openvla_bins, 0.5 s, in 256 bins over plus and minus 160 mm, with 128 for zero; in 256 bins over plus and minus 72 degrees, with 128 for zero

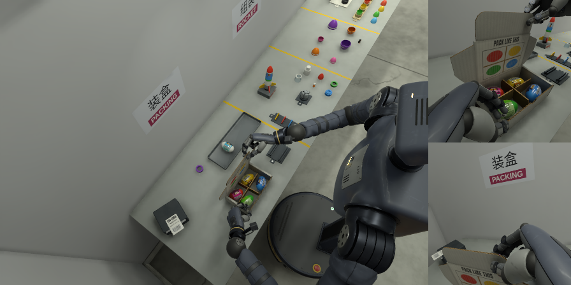R 139 53 1095, -54 78 32, -80 -59 9, 0, tips 16 38 124, 24 54 126, 6 51 125, -10 40 65, -21 40 59. L 148 299 1129, 60 -1 80, 56 72 -41, 8, tips 15 -35 124, 24 -59 125, 6 -57 125, -10 -41 66, -22 -39 59. Camera 2030, -9 -45 -89

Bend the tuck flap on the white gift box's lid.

139 138 130 158 90 144 0 129 131 127 127 125 127 127 127 128 128 128 125 129 129 126 128 128 128 128 128 128 28 128 128 128 128 128 128 128 127 128 128 128 128 128 128 128
